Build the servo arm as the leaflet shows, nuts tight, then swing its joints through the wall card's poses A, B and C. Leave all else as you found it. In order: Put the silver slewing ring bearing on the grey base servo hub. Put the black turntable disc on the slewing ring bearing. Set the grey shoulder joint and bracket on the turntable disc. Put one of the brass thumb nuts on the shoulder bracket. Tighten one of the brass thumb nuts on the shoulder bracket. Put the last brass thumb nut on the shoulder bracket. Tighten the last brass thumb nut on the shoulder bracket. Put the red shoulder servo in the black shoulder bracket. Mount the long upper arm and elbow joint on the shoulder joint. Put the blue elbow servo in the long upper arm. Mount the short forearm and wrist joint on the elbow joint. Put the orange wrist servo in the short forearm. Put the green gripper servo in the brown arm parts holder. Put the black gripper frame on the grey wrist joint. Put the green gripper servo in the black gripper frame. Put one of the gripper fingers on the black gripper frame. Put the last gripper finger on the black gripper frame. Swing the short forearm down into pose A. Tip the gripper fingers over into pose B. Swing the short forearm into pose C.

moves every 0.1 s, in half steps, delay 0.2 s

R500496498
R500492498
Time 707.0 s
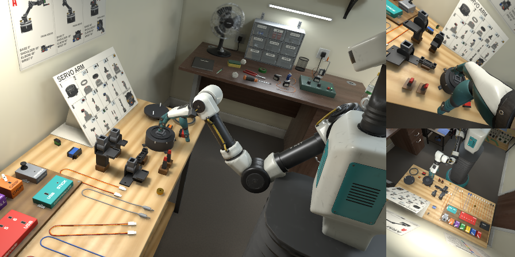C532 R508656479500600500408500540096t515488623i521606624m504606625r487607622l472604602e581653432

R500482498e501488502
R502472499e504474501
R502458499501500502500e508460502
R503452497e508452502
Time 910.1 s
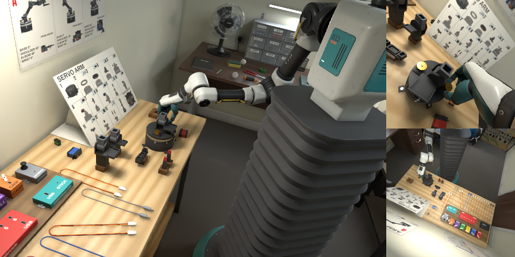C532 R498662512499600503402498519015t515526624i516566625m507544569r490541563l479541556e602611516

Rt487507500i512493500
Rt494508499i506492499
Rt502510499i498491498
Rt509512499i494488497
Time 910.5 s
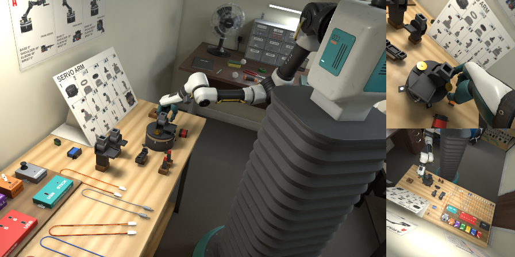C532 R498662512499600503402498519008t500529624i530561625m507544569r490541563l479541556e602611516

Rt510512499i494488497
Rt510507500i495492498
Rt511507499i495492497
Rt511507498i494492496
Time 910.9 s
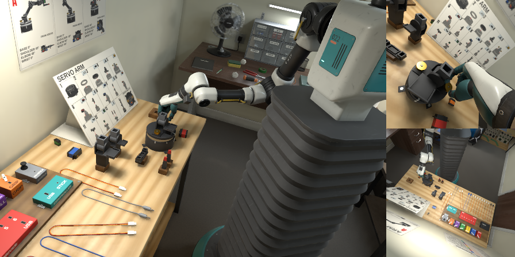C532 R498662512499600503402498519001t502535624i528557625m507544569r490541563l479541556e602611516

Rt512508498
Rt512509497i494491496
Rt512510497
Rt512511496i495490496
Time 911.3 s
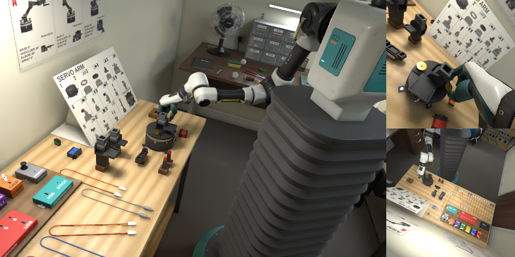C532 R498662512499600503402498519005t505531624i523559625m507544569r490541563l479541556e602611516

Rt511513496
hold
Rt503498500i498503500
Rt502495500i499505500
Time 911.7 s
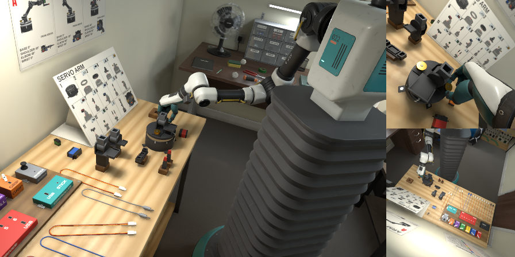C532 R498662512499600503402498519010t513529624i516562625m507544569r490541563l479541556e602611516

Rt499496500i501504500
Rt493498500i506502500
Rt488503500i512497500
Rt486507500i513494500
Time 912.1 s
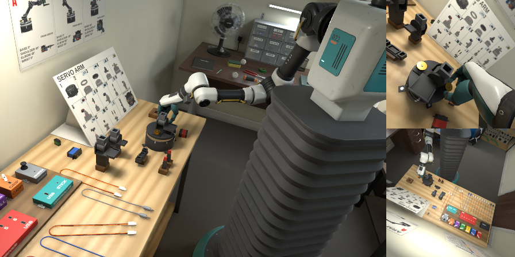C532 R498662512499600503402498519016t514525624i516567625m507544569r490541563l479541556e602611516

Rt491508500i509493500
Rt499509500i501492499
Rt507511499i495489497
Rt510512498i493486496
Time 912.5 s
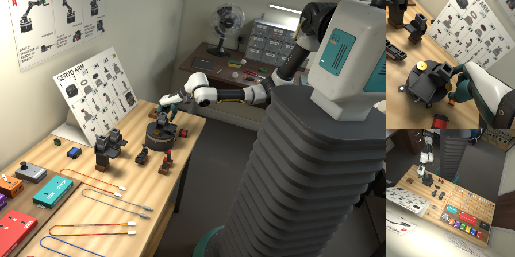C532 R498662512499600503402498519006t499531624i531561626m507544569r490541563l479541556e602611516

Rt511507499i495491497
hold
Rt511507498i495492496
Rt511508498i494492496
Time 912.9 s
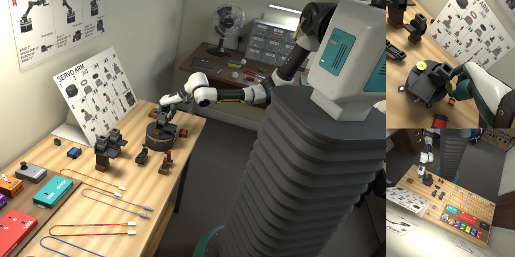C532 R498662512499600503402498519001t503534624i527557625m507544569r490541563l479541556e602611516

Rt512508498i493492496
Rt513509497i494491496
Ri495490496
Rt511512496
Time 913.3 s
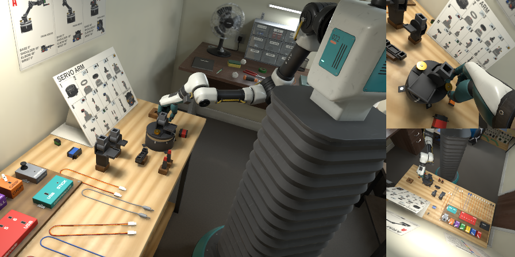C532 R498662512499600503402498519007t506531624i522560625m507544569r490541563l479541556e602611516

Rt509513496i498488496
Rt504499500i498501500
Rt502496500i498504500
Rt501496500i500505500
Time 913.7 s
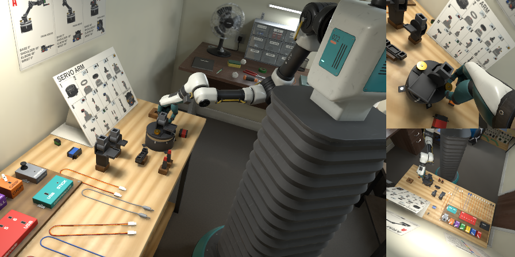C532 R498662512499600503402498519010t513529624i516562625m507544569r490541563l479541556e602611516

Rt496498500i504503500
Rt490501500i510499500
Rt486505500i513495500
Rt488507500i512493500
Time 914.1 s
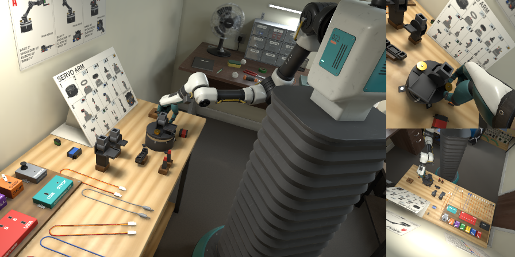C532 R498662512499600503402498519016t512525624i518567626m507544569r490541563l479541556e602611516

Rt495508499i504492499
Rt504511499i497490498
Rt510512498i493487496
Rt511508500
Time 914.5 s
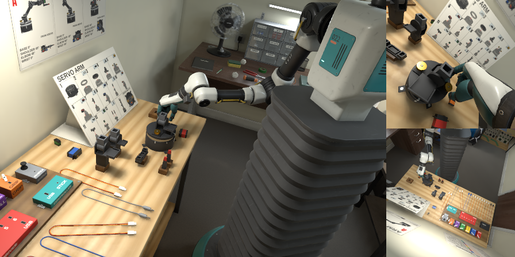C532 R498662512499600503402498519004t500533624i530559625m507544569r490541563l479541556e602611516

Ri495492497
Rt511507499i495492497
Ri494492496
Rt512508497i494492496
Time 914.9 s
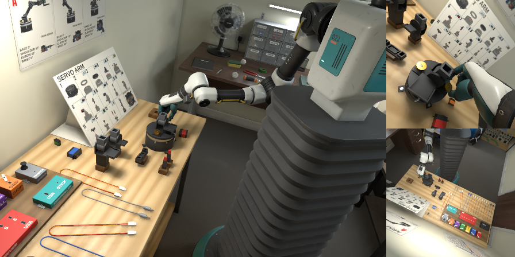C532 R498662512499600503402498519002t503534624i527557625m507544569r490541563l479541556e602611516

Rt513509497i494491496
Rt513510497i495490496
Rt512511497i496489496
Rt510513496i497489496
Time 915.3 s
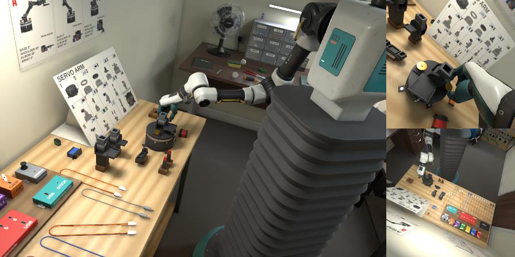C532 R498662512499600503402498519007t507530624i521561625m507544569r490541563l479541556e602611516

Rt505500500i497501500
Rt503497500i498503500
Rt502496500i500505500
Rt498497500i502503500
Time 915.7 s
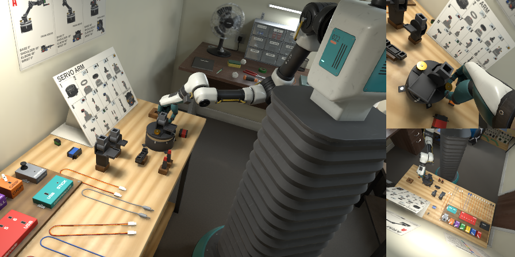C532 R498662512499600503402498519012t514527625i515564626m507544569r490541563l479541556e602611516

Rt492499500i507501500
Rt487504500i512496500
Rt487507500i513493500
Rt493508499i508493499
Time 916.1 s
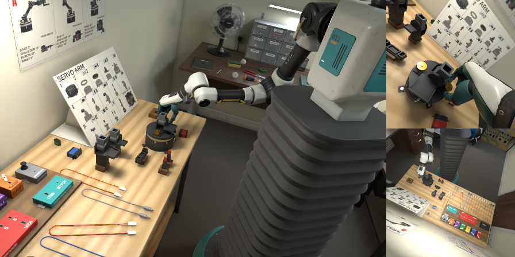C532 R498662512499600503402498519016t510525625i520566625m507544569r490541563l479541556e602611516

Rt501509499i500491498
Rt507512499i494488497
Rt510512498i493487496
Rt511508499i495491497
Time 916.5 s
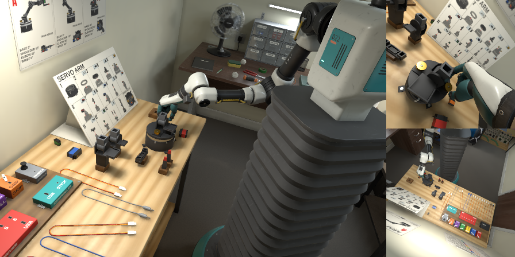C532 R498662512499600503402498519001t502534624i529557625m507544569r490541563l479541556e602611516

Ri495492497
Rt511507499i495492497
Rt512508498i494492496
Rt512509497i494492496
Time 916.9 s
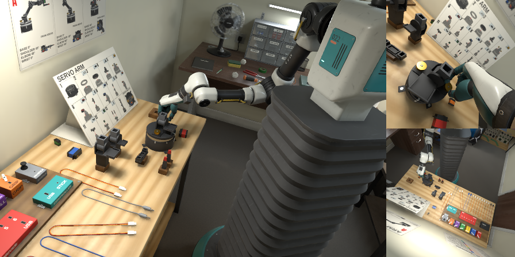C532 R498662512499600503402498519002t503534624i527557625m507544569r490541563l479541556e602611516

Rt513510497i494491496
Ri495490496
Rt511512496i496489496
Rt510513496
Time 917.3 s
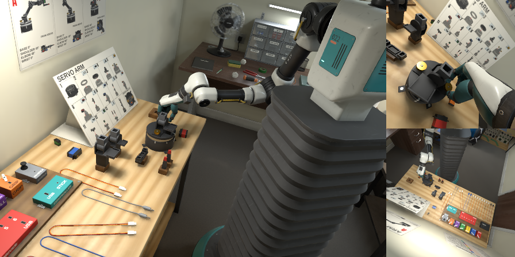C532 R498662512499600503402498519008t508530624i520561625m507544569r490541563l479541556e602611516

Rt505510497i500491497
Rt502502499i500498499
Rt501496500i500505500
Rt501496500
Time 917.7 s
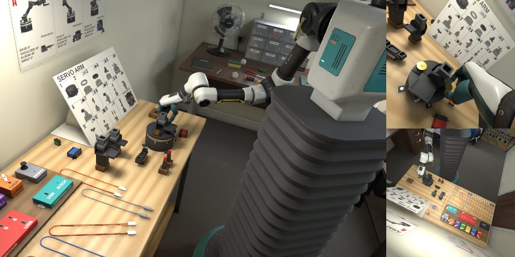C532 R498662512499600503402498519010t514528624i516563625m507544569r490541563l479541556e602611516

hold
hold
hold
hold
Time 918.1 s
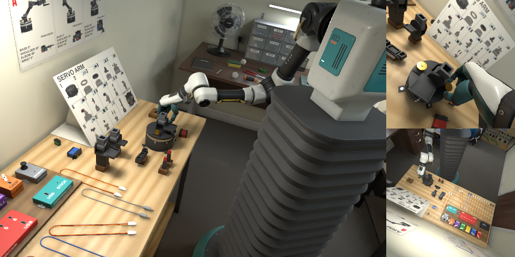C532 R498662512499600503402498519016t515524624i516567625m507544569r490541563l479541556e602611516

Ri500501500m500500502r500500501
Rt500501500i499501500m499500502r500499503l500500502
Rm499500502
Rt500505500i500496500m499499504l500499503
Rr500500501
Rt500504500i500495500m500500502
Rt500499500i500495500
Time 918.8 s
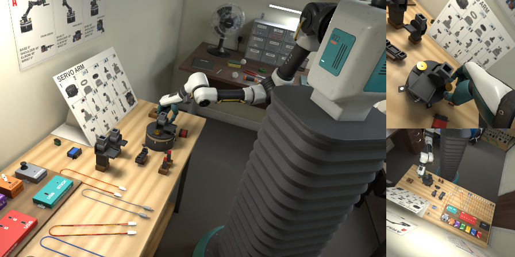C532 R498662512499600503402498519013t515527624i515567625m506543573r490540566l478540559e602611516

Ri500495500
Rt500504499i500497499
Rt501509498i501493497m500500498r500500498l501500498
Rt501513497i502490496m500500497r500500497
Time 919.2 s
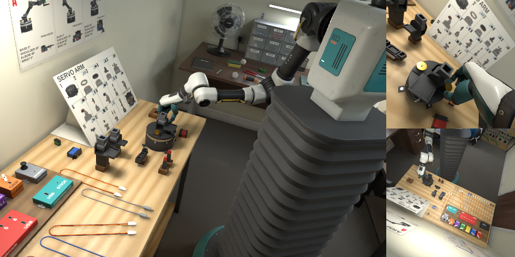C532 R498662512499600503402498519011t515528624i515563625m506544574r490540566l478540559e602611516

Rm500500497l501500497
Rt500509498i501492498m500500497r500500497
Rt500505499i500495499m500500497r500500497l500500498
Rt500504499i500496499m500500497r500500497l500500498
Rm500500497l500500498
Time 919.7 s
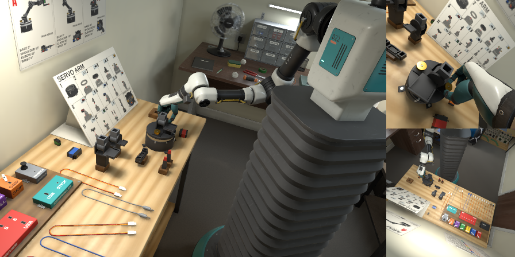C532 R498662512499600503402498519010t515529624i515563625m506544570r490540562l479540557e602611516

Rr500501498l500501498
hold
hold
hold
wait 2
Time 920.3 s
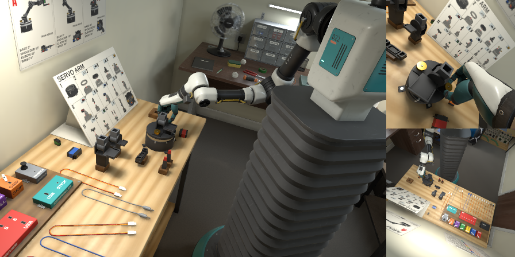C532 R498662512499600503402498519011t515528624i515563625m506544568r490541560l478541555e602611516

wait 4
Rt500508498i501492498m500500501r500500501l500500501
Rt500497500i500503500m500500502r500500502l500500502
Rt499495500i501505500m500500503r500500503
Rt494496500i505504500m500500503l500499502
Rt489501500i511500500m500500503r500500502
Rt486506500i514495500r500500502l501500502
Rt489508500i510492500m500500502
Rt497509500i503491499r500500502
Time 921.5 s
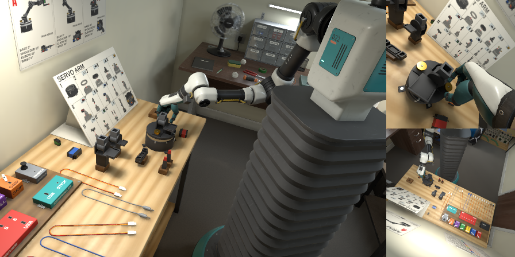C532 R498662512499600503402498519015t507525624i524566625m506544571r490540563l478540556e602611516

Rt505511500i496489498l500500501
Rt510512498i493487496m500500501
Rt511507499i495491497
Ri495492497
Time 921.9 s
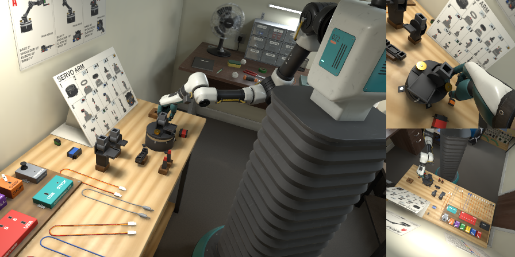C532 R498662512499600503402498519001t501534625i529557625m506544573r490540565l479540558e602611516

Rt511507499i495492497r500500501
Ri494492497l500500501
Rt512508498i494492496m500501501
Rt513509497i494492496
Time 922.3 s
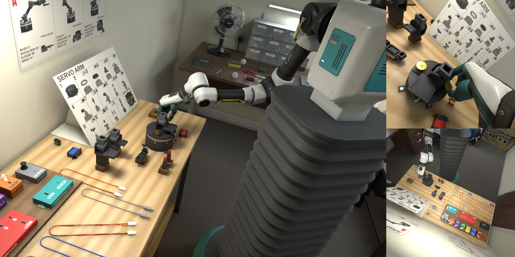C532 R498662512499600503402498519003t504533624i526558625m506544573r490540566l479540559e602611516

Rt513510497i494491496
Rt512511496
Ri497489496
Rt504499500i497501500
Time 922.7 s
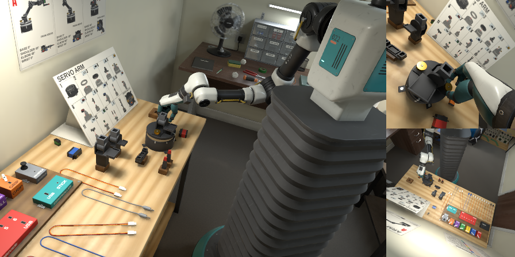C532 R498662512499600503402498519009t510529625i519562625m506545574r490540566l479540559e602611516

Rt502496500i499504500
Rt501495500i500505500
Rt497497500i503504500
Rt491500500i509500500
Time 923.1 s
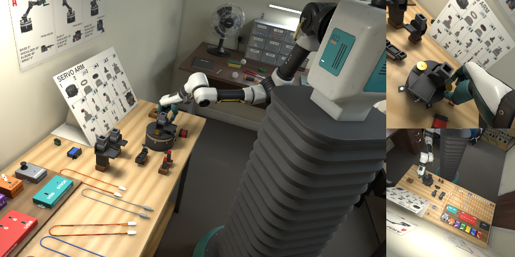C532 R498662512499600503402498519014t515526624i515565625m506545574r490540566l479540559e602611516

Rt486505500i513496500
Rt487507500i513493500
Rt493508500i506492500
Rt502510499i498490498
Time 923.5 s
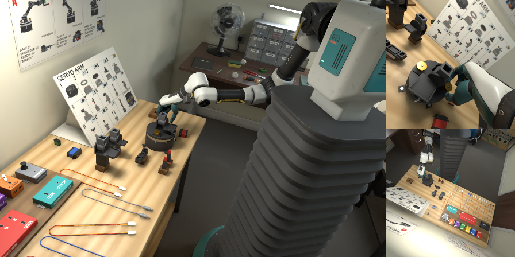C532 R498662512499600503402498519011t501528625i529563625m506545574r490540566l479540559e602611516

Rt509513499i493487497
Rt510512498i493488496
Rt511507499i495492497
hold
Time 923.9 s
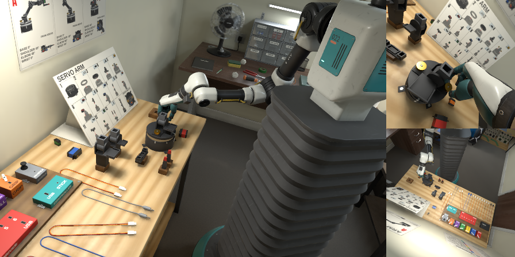C532 R498662512499600503402498519001t502535624i528557625m506545574r490540566l479540559e602611516

Rt511507498i495492496
Rt512507498i494492496
Rt513508498i494492496
Rt513509497i495491496
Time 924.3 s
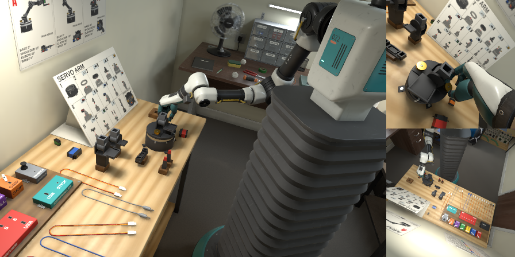C532 R498662512499600503402498519004t504533624i525558625m506545574r490540566l479540559e602611516

Rt512511497i495490496
hold
Rt509513496
Rt503497500i498503500
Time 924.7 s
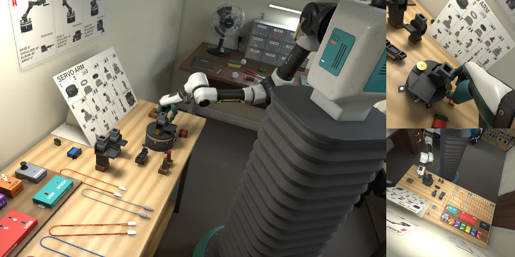C532 R498662512499600503402498519009t511529624i518562625m506545574r490540566l479540559e602611516

Rt502495500i499505500
Rt499495500i501505500
Rt493498500i506502500
Rt487503500i512498500
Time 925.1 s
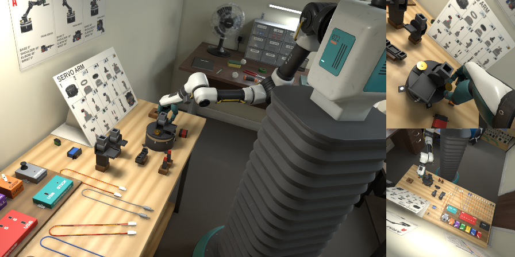C532 R498662512499600503402498519015t515526624i515566625m506545574r490540566l479540559e602611516

Rt485507500i513494500
Rt490508500i509493500
Rt499509499i502491499
Rt507511499i495489498
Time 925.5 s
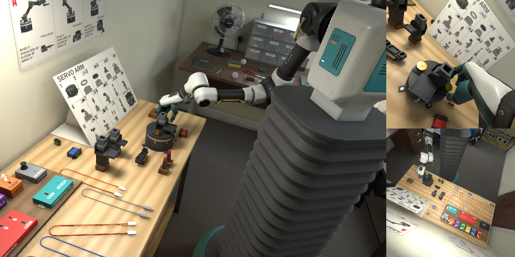C532 R498662512499600503402498519009t499529625i530562625m506545574r490540566l479540559e602611516

Rt511512498i493486496
Rt511507499i495491497
Ri495492497
Rt511507499
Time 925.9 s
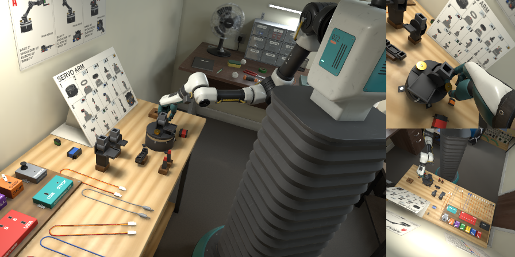C532 R498662512499600503402498519001t502535624i528557625m506545574r490540566l479540559e602611516

Rt511507498i494492496
Rt512508498i494492496
Rt513509497i494492496
Rt513510497i495491496
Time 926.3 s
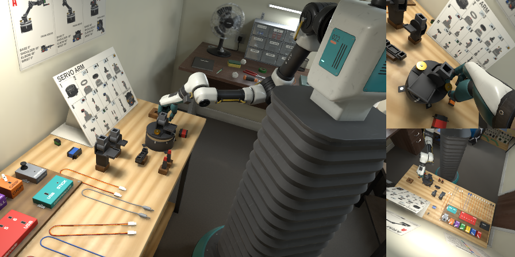C532 R498662512499600503402498519005t504532624i525559625m506545574r490540566l479540559e602611516

Ri496490496
Rt509512496i497489496
Rt504498500i497502500
Rt502496500i499505500
